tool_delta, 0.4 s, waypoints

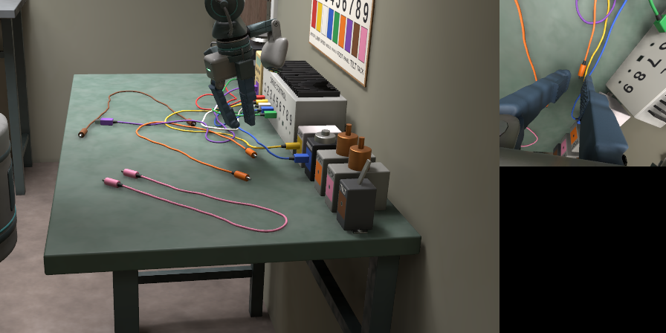R 11 436 1390, 20 98 10, 87 -22 44, 22. Base. Camera 520, 1 36 93, 100 -4 0

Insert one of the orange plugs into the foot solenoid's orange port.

R493492552505500500500 B500500500
